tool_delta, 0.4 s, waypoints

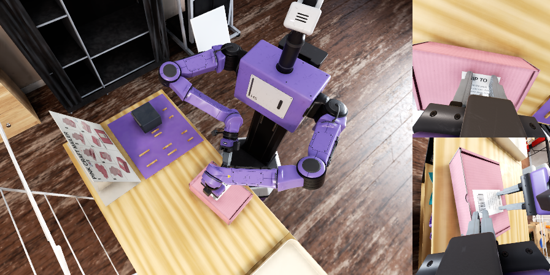R 110 1074 471, -11 64 -76, -48 -70 -53, 7. L 46 1109 352, 0 100 0, -73 0 68, 36. Base. Camera 2000, 2 87 50, 100 -2 0

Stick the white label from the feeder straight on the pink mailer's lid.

R494501493500500500502 L500499502500500499501 B500500501
